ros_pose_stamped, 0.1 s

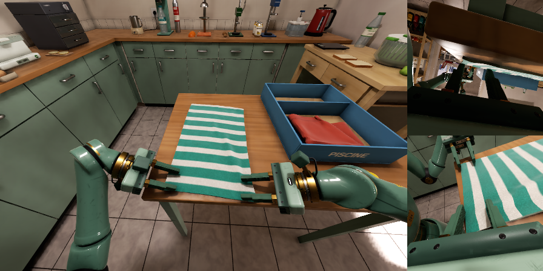R 394 -104 30, 12 88 -45, 99 -14 -1, 42. L 411 102 25, 0 -90 -44, 100 0 -1, 42. Base. Head 3 46. Camera 230 4 398, 70 4 -72, 5 -100 0
right_pose: {position: {x: 0.3940, y: -0.1037, z: 0.0296}, orientation: {x: -0.644, y: -0.556, z: -0.395, w: 0.346}}
right_gripper: {position: 0.0420}
left_pose: {position: {x: 0.4108, y: 0.1016, z: 0.0251}, orientation: {x: 0.598, y: 0.604, z: -0.375, w: 0.371}}
left_gripper: {position: 0.0416}
base: {forward: 0.0000, left: 0.0000, turn_left: 0.000}
head: {pan: 0.052, tilt: 0.798}

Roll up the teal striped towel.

right_pose: {position: {x: 0.3945, y: -0.1038, z: 0.0245}, orientation: {x: -0.644, y: -0.556, z: -0.395, w: 0.346}}
left_pose: {position: {x: 0.4110, y: 0.0996, z: 0.0206}, orientation: {x: 0.598, y: 0.604, z: -0.375, w: 0.371}}
base: {forward: -0.0002, left: 0.0001, turn_left: 0.000}
